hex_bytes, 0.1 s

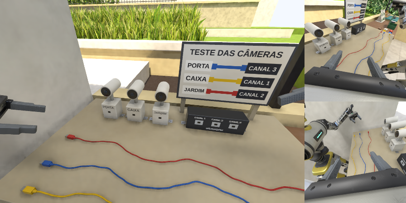R 279 136 194, -90 43 4, 5 0 100, 89. L -320 222 292, 84 39 36, 36 9 -93, 77. Base. Camera 443, 0 50 86, 100 0 0

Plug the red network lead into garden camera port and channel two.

76980D7DE7F675380B3A374B7678927F275C835561800800800
